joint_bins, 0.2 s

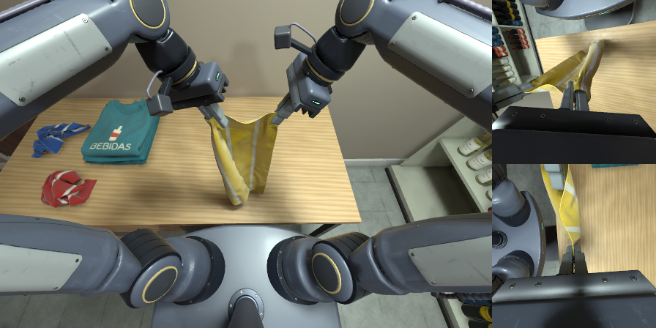R joints -14 2 12 98 5 77 -65, 347 -70 1256, 0 44 -90, 100 1 0, 2. L joints -34 1 -2 99 2 78 -160, 330 54 1262, 0 -39 -92, 20 90 -38, 2. Torso joints 594. Base. Head 0 60. Camera 38 0 1591, 49 0 -87, 0 -100 0

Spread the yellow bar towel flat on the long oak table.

128 128 128 128 128 128 128 0 128 128 128 128 128 128 128 0 128 128 128 128 128 128
